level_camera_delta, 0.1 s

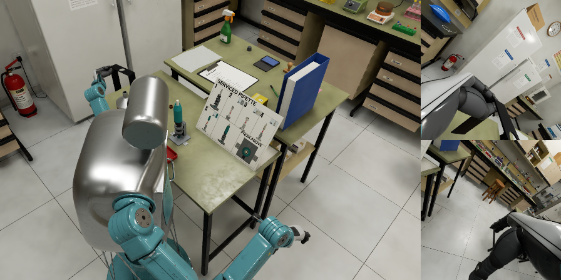R 302 1019 500, 0 100 0, 91 0 42, 96, tips 15 -12 123, 21 106 124, 4 106 125. L -450 922 1363, 59 4 81, 80 -17 -57, 0, tips 16 -41 123, 21 -51 125, 5 -53 125. Base. Camera 1226, 3 72 69, 100 -4 0

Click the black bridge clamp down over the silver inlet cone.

R500500500 L493517498503500497501t509458473i497529482m500516491
